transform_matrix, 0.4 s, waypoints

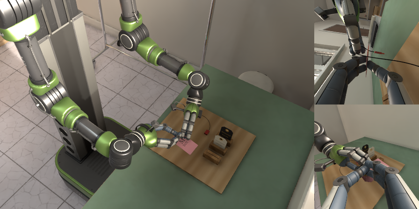R 514 -40 961, 61 72 -34, 76 -65 0, 0, tips 0 -3 144, 12 4 146, -12 3 146. L 536 -10 934, 34 -94 -3, -6 1 -100, 0, tips 0 7 144, 12 -6 146, -12 -6 146. Base. Camera 786 -572 1865, -35 52 -78, 82 58 1
right matrix: 0.221 0.764 0.606 0.514 0.260 -0.645 0.718 -0.040 0.940 -0.001 -0.342 0.961; gripper: 0.000; thumb: 0.000 -0.003 0.144; index: 0.012 0.004 0.146; middle: -0.012 0.003 0.146
left matrix: -0.937 -0.060 0.343 0.536 -0.344 0.014 -0.939 -0.010 0.052 -0.998 -0.034 0.934; gripper: 0.000; thumb: 0.000 0.007 0.144; index: 0.012 -0.006 0.146; middle: -0.012 -0.006 0.146
base: 0.000 0.000 0.000

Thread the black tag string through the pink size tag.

right thumb: 0.000 0.007 0.139; index: 0.012 -0.004 0.142; middle: -0.012 -0.004 0.142
left matrix: -0.938 -0.060 0.343 0.536 -0.344 0.014 -0.939 -0.010 0.051 -0.998 -0.034 0.934; thumb: 0.000 -0.002 0.140; index: 0.012 0.002 0.142; middle: -0.012 0.004 0.141
